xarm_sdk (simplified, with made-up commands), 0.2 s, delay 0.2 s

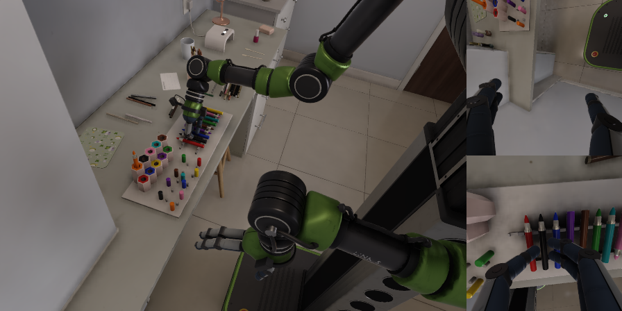R 528 -228 49, 3 -7 -100, 1 -100 7, 12, tips 0 -15 146, 12 14 147, -12 14 147. L 246 221 206, 47 0 -88, -88 0 -47, 126, tips 0 75 145, 12 -74 147, -12 -74 147. Base. Camera 231 463 785, 13 -65 -75, -95 -31 11
right.set_servo_cartesian([527.7, -227.8, 48.8, 176.1, -1.7, 0.4])
right.set_gripper_position(78)
right.move_thumb(0.0, -15.1, 145.7)
right.move_index(11.5, 13.6, 146.5)
right.move_middle(-11.5, 13.6, 146.5)
left.set_servo_cartesian([246.1, 221.5, 206.3, -152.0, -0.1, -89.9])
left.set_gripper_position(850)
left.move_thumb(0.0, 75.2, 145.4)
left.move_index(11.5, -74.1, 146.5)
left.move_middle(-11.5, -74.1, 146.5)
base.move(0.0, 0.0, 0.0)

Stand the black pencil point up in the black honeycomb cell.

right.set_servo_cartesian([527.5, -228.9, 33.0, 176.1, -1.7, -0.1])
right.move_thumb(0.0, -15.4, 145.8)
right.move_index(11.5, 14.0, 146.6)
right.move_middle(-11.5, 14.0, 146.7)
left.set_servo_cartesian([245.9, 221.4, 206.4, -152.1, -0.1, -89.9])
base.move(0.1, 0.0, 0.0)
